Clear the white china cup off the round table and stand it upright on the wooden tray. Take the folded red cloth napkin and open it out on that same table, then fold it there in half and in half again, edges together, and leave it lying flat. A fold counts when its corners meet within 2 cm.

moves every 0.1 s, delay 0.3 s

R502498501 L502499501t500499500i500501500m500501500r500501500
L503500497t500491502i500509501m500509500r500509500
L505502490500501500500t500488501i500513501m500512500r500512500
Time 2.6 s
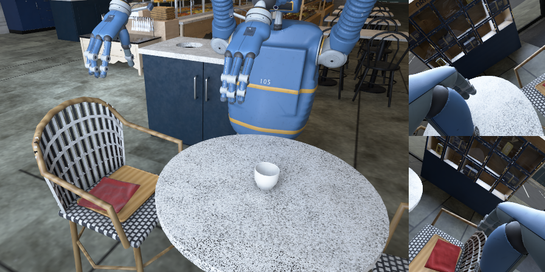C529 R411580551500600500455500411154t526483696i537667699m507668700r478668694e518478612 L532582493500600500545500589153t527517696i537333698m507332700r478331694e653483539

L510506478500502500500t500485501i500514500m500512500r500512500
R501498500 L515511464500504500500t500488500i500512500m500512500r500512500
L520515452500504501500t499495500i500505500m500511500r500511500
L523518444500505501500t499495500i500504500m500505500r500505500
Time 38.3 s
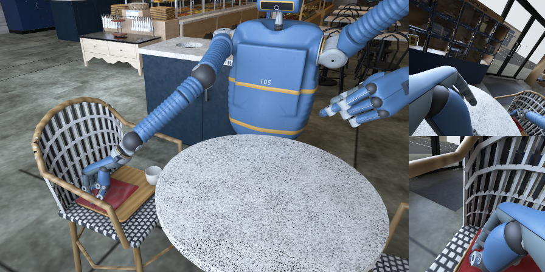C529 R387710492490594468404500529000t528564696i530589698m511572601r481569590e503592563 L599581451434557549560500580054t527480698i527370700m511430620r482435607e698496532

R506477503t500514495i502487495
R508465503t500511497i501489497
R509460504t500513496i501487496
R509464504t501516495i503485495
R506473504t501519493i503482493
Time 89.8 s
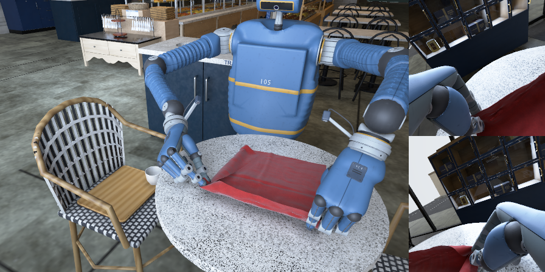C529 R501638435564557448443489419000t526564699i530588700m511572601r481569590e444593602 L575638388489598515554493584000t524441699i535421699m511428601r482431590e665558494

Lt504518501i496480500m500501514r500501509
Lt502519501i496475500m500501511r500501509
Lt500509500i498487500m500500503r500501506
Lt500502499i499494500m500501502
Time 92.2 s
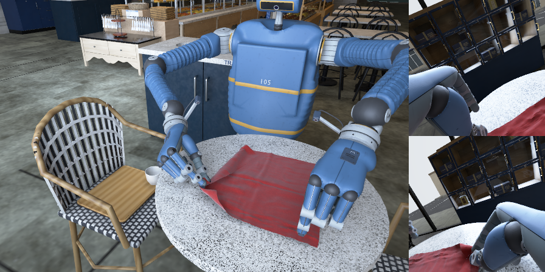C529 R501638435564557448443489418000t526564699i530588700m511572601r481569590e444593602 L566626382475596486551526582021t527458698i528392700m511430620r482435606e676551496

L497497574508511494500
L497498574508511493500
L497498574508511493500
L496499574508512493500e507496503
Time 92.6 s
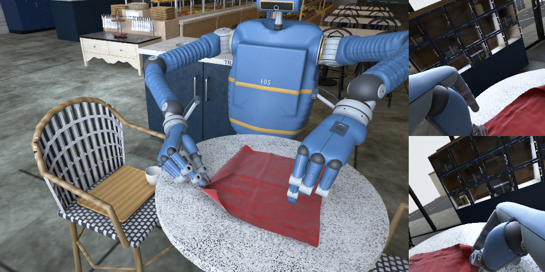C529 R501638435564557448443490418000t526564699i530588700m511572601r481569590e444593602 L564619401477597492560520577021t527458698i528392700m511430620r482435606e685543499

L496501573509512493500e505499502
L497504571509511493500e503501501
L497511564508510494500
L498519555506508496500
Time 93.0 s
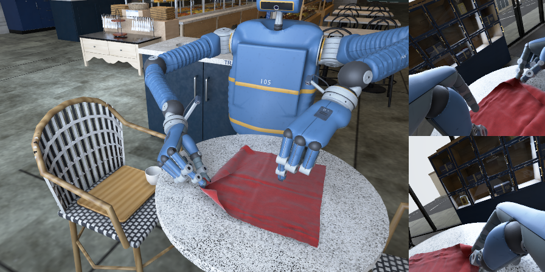C529 R501638435564557448443489418000t526564699i530588700m511572601r481569590e445593602 L564619424483599500570512571021t527458698i528392700m511430620r482435606e692538503

L498528543505505497500
L499535533
L500539526e495514493
L500539522e496515493
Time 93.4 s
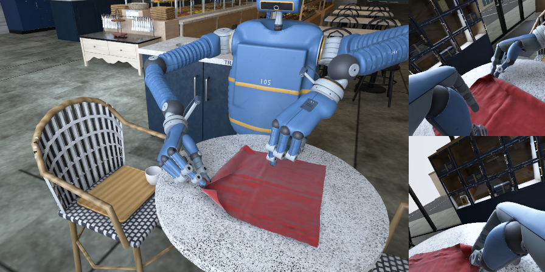C529 R501638435564557448443489418000t526564699i530588700m511572601r481569590e445593602 L563622445490599508577503564021t527458698i528392700m511430620r482435606e695536504

L500533516e495515493
L500525511
L500516507
L500512504
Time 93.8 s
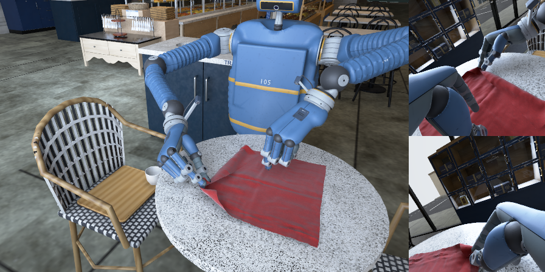C529 R501638435564557448443489419000t526564699i530588700m511572601r481569590e445593602 L563633454491599510578500562021t527458698i528392700m511430620r482435606e695538504

L500507503
hold
hold
hold
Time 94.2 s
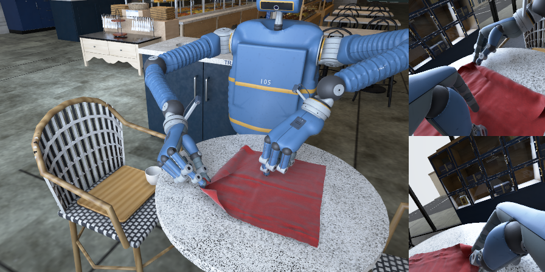C529 R501638435564557448443489419000t526564699i530588700m511572601r481569590e445593602 L563641456491599511579500562021t527458698i528392700m511430620r482435606e695541503

R496499501500499499500
R492499499500498497500
R489500499501497496500
R486500498500497495500t501516495i502485495
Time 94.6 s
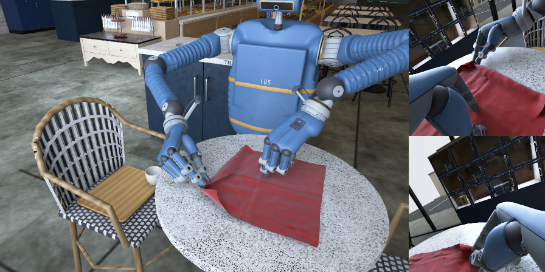C529 R501638435564557448443489419000t526564699i530588700m511572601r481569590e445593602 L563641457492599511579500562021t526458698i528392700m511430620r482435606e694541503

R487500496500498496500t502518494i503483494e513445478
R485499496500499496500t502520493i503480493e519438474
R482496497500499497500t503522492i504478492e525435471
R478495498501499498500t503525491i504476491e528443472
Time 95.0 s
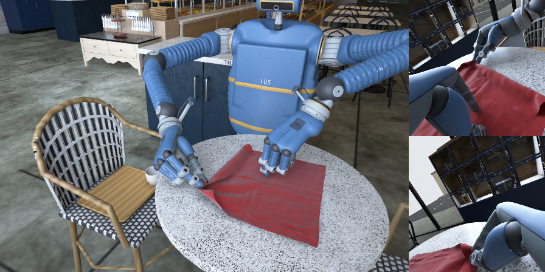C529 R499639434568553450446492416000t526565699i530588700m511572601r481569590e445586600 L563642457492599511579500562021t526458698i528392700m511430620r482435606e694541503

R479495500501499499500t503526490i505475490e527454476 Lt500501499
R486495500501499499500e524469479 L500500501
Re517484486
R499499502i502475490
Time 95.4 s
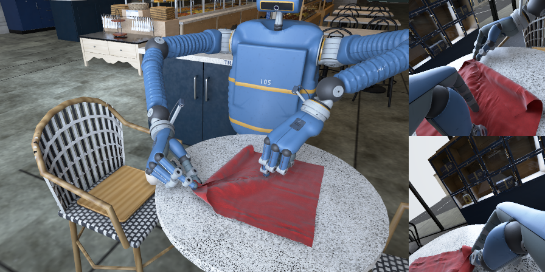C529 R493638432572550451447494416000t526565699i530588700m511572601r481569590e449569594 L563642457492599511579500562021t526458698i528392700m511430620r482435606e694541503

Lt500499500i500502499m500500499
Rt500520493i500482493m500500499r500500499 Lt500495500i500505499m500500495r500500496
Rt500513496i500488496r500501499 Lt501493499i501508498m500501495r500500495
Lt501493499i501508499m500501495r500500495
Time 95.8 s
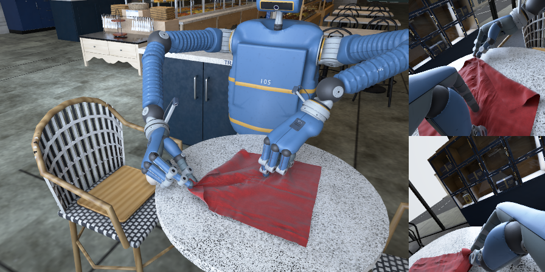C529 R490637432573549452448495415000t528565698i532587700m511572601r481569590e453562591 L563642456491599511579500562021t526459697i528392700m511430620r482435606e694541503

Ri502487496 L500499502t500496499m500500495r500500495
Rt502516495i503485495r500500501 Lt500499500i500502500m500500495r500500495
Rt502519494i503482494 Lt499502501m500500495r500499496
Ri503483494m500500501r500499501 Li500499500m500500495r500499496
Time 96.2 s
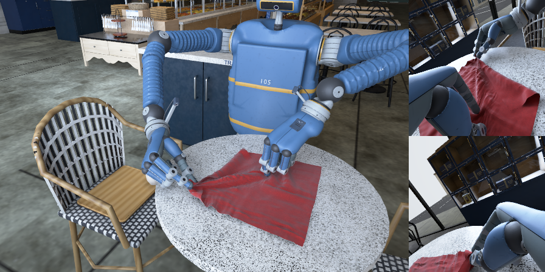C529 R491638432573550452448495415000t526564699i530588701m511572601r481570589e453561591 L563642456491599511579500562012t527452696i529398699m511431614r482435601e694541503

R502500503t501507497i501494497m500498504r500498504 Lt500502501m500499498r500498499
R504502504t500487499i498512499m500499507r500498508 Lm500499502r500499502
R506503504t501478499i497523499m499499515r500495512 Lt500503500i500501500m500500504r500500504
R506503504t500475500i497523500m499499513r500497511 Lm500500505r500501505
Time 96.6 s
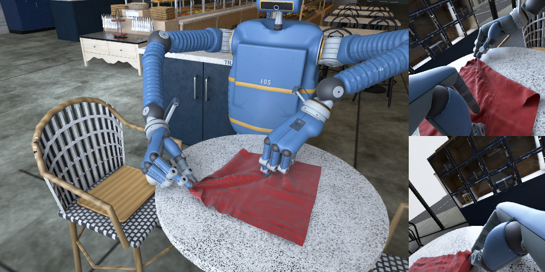C529 R491638432572550452448495415000t526564699i530587701m511572601r481569590e453561591 L563642457491599511579500562013t527453697i529396699m511430607r482434595e695541503

R506502504r500499508 Lt499503501i499500501m500500505r500501504
Rm500500503 Lm499500504r500501504
R502499503t500498500m500500502 Lm499500503
Lt500499500i500501500m500500502r500500502
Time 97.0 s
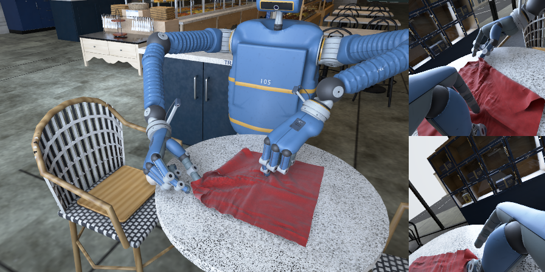C529 R492639432572550452447495415023t527541698i528609699m511570617r481564604e452563591 L563642457491599511579500562015t527455697i529396699m511430612r482434600e695541503

Lm500500502
Lr500500501
Lm500500502
Lr500500501
hold
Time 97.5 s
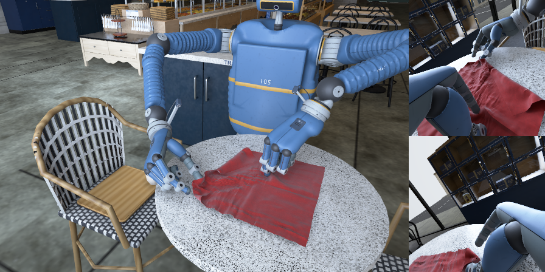C529 R493639433572550452448495415028t527537698i528612699m511570619r481565606e452564592 L563642457491599511579500562015t527455698i528397700m511431617r482435604e695541503

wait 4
R501499502
hold
hold
R495495505
R488489507
R479478510500501501500
R475470512502501503500
R482470511506501507500
R492474508510502513500
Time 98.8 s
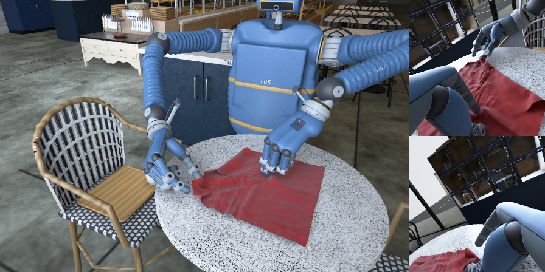C529 R491638433572550452447495415028t527537698i528612699m511570619r481565606e451563592 L563642457491599511579500562015t527455698i528397700m511431618r482435604e695541503

R502479505513503517500
R505480503515503519500
R505481503515504520500
R505481502515504520500 L500500501
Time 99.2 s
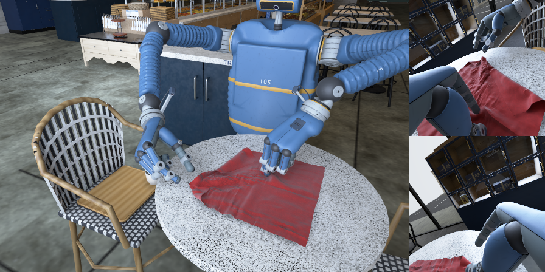C529 R485630436569555453447496416028t527537698i528612699m511570619r481565606e453549594 L563642457491599511579500562015t527455698i528397700m511431618r482435604e695541503

R504480502514504520500e616451463
R505480502514504519500e616468465
R506480501514504519500e614485468
R507480501514504520500e612499470
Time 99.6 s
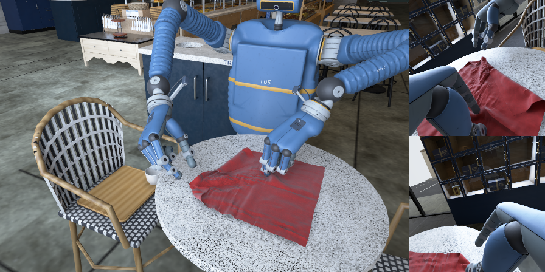C529 R487627437556573461444499417028t527537698i528612699m511570619r481565606e476525585 L563642457491599511579500562015t527454698i528397700m511431618r482435604e694541503

R509481500514504520500e603511473
R510482500513503519500e584518478
R509484500512503517500e557519484
R508488501510503514500e532516489 L499500502
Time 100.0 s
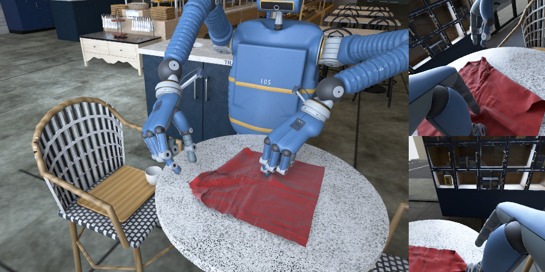C529 R487622438540587471441500419028t527537698i528612699m511570619r481565606e508514577 L563642457491599511579500562015t527454698i528397700m511431618r482435604e694541503

R505491501508502512500e515514492
R503493501e505511494
R501495501e500510494
R501497502501500502500e497510495
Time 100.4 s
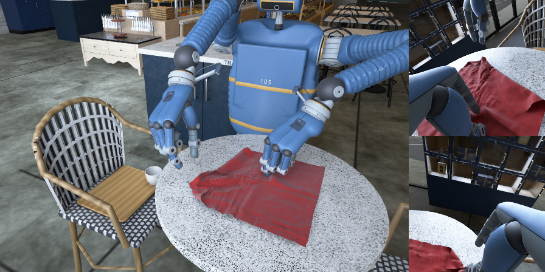C529 R489618438523596483438501421028t527537698i528612699m511570619r481565606e530516573 L563642456491599511579500562014t527454698i528397700m511431618r482435604e694541503

Re496510495 L500500502
hold
hold
R507501498500498500500
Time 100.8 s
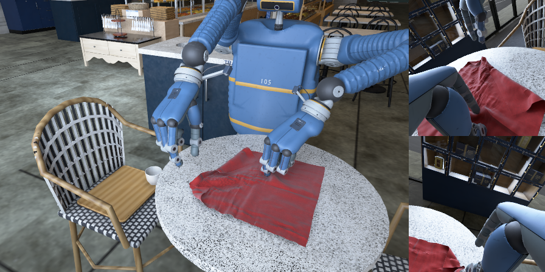C529 R489617438516598487438500422028t527537698i528612699m511570619r481565606e532516573 L563642456491599511579500562014t527454698i528397700m511431618r482435604e694541503

R515505494500496500500e489513492
R531512488500492500500e483517490
R543517483500489500500e479522488
R554521478499486499500e478530485
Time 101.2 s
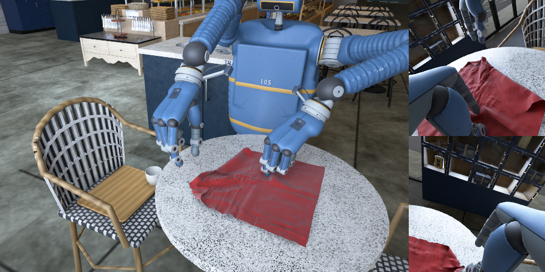C529 R490617438516598487438500422028t527537698i528612699m511570619r481565606e532517573 L563642457491599511579500562014t527454698i528397700m511431618r482435604e694541503

R557522476499485499500e479537483
R552526479499487499500e484540482
R541529483498490499500
R528533490498494499500
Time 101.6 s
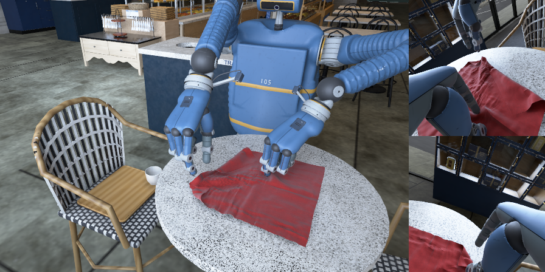C529 R502622433516598490446500416028t527537698i528612699m511570619r481565606e528520571 L563642457491599511579500562014t527454698i528397700m511431618r482435604e694541503

R517536495
R504530501
R492522505
R483511508
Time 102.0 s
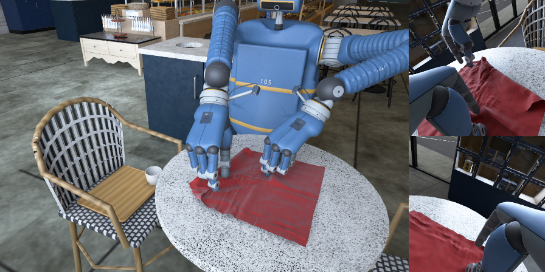C529 R516632426517598492457500410028t527537698i528612699m511570619r481565606e525529567 L563642457491599511579500562014t527454698i528397700m511431618r482435604e694540503

R477504510
R475500511
R474498511
R473498511
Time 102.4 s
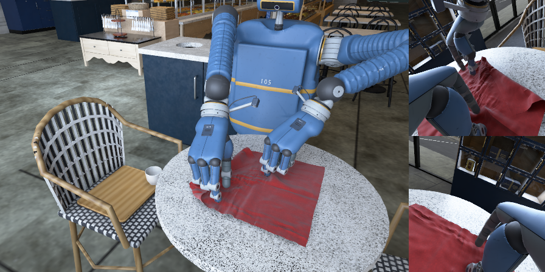C529 R516640426518598491458500409028t527537698i528612699m511570619r481565606e524533565 L563642457491599511579500562014t527454698i528397700m511431618r482435604e694540503

R473498510
R473498509t500501500i500501500
R473498508t500504500i500498500m500500498r500500498
R472498507t500506499i500496499m500499495r500500495
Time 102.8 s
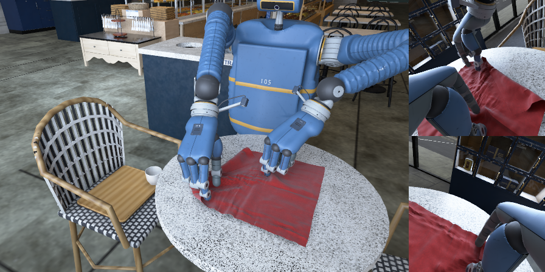C529 R508641429518598491458499409028t527537698i528612699m511570619r481565606e518530567 L563642457491599511579500562014t527454698i528397700m511431618r482435604e694540503

R472498506i500495499m500499495
R472498506i500498500m500500495r500500495
R472498506t500500501i500501500m500500495r500500495
R472498506t500499501r500501496
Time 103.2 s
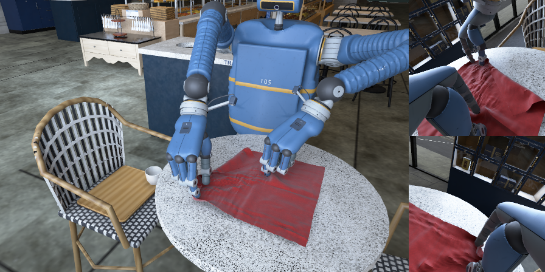C529 R499641432518598491458499409023t527541698i528610699m511570617r481565604e512530568 L563642457491599511579500562014t527454698i528397700m511431618r482435604e694541503

R472499505t500495501i499504501m500500508r500500508
R472499505r500499509
R472498505m500501507
R473495506
